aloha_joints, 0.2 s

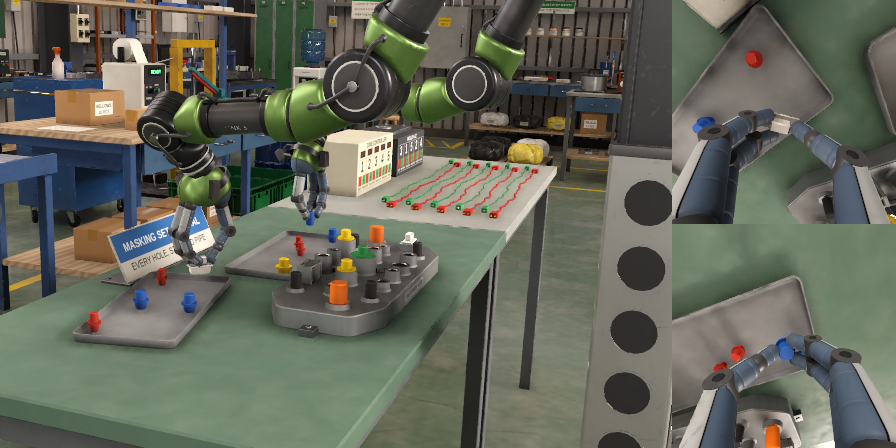R joints 5 19 68 35 -88 87, 582 -212 72, 0 -8 -100, -7 -99 8, 8, tips 0 -13 144, 12 11 146, -12 13 146. L joints 3 22 62 32 -104 60, 568 194 67, 2 3 -100, -48 -88 -4, 15, tips 0 17 145, 12 -19 146, -12 -12 145. Torso joints 818. Base. Camera -223 1313 430, 43 -88 -22, -90 -44 3
[0.054, 0.390, 1.079, 0.566, -1.809, 1.053, 0.12, 0.000, 0.017, 0.145, 0.012, -0.019, 0.146, -0.012, -0.012, 0.145, 0.088, 0.326, 1.194, 0.618, -1.532, 1.527, 0.06, 0.000, -0.013, 0.144, 0.012, 0.011, 0.146, -0.012, 0.013, 0.146, 0.818, 0.000, 0.000, 0.000]

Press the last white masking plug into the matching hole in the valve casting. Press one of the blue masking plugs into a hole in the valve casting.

[0.033, 0.218, 1.379, 0.635, -1.791, 1.317, 0.00, 0.000, 0.010, 0.143, 0.012, -0.014, 0.145, -0.012, -0.010, 0.145, 0.004, 0.160, 1.478, 0.617, -1.592, 1.650, 0.00, 0.000, -0.007, 0.142, 0.012, 0.006, 0.144, -0.012, 0.008, 0.144, 0.818, 0.000, 0.000, 0.000]
